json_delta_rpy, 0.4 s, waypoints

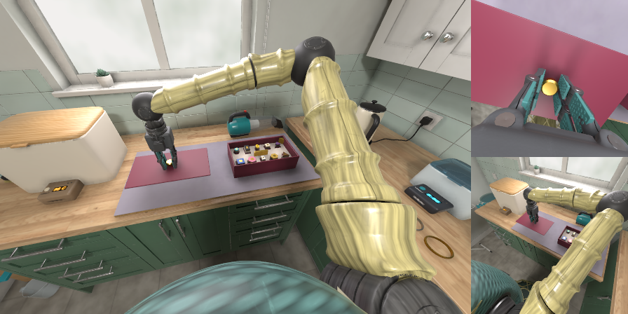R 653 60 139, 0 0 -100, -13 -99 0, 27. Base. Head -20 42. Camera 129 -29 583, 69 -26 -67, -35 -94 0

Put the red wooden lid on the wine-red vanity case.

{"arm": {"position": {"x": -3.7, "y": -153.4, "z": 3.8}, "rotation": {"roll": -0.3, "pitch": 0.2, "yaw": -0.4}, "grip": 0.17}, "base": {"forward": 0.0, "left": 0.1, "turn_left": 0.0}}
